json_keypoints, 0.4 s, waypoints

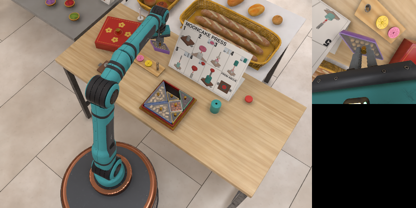R 738 -139 145, 1 -1 -100, -42 91 -1, 14. Base. Camera -411 -443 1536, 47 14 -87, 25 -97 -2
{"arm": {"points": [737.1, -138.1, 264.7, 745.3, -154.1, 144.9, 731.2, -123.5, 144.6]}, "base": [0.0, 0.0, 0.000]}

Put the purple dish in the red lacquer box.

{"arm": {"points": [590.2, -212.5, 268.8, 592.7, -222.9, 148.9, 587.8, -203.3, 148.8]}, "base": [-0.1, -0.1, 0.000]}
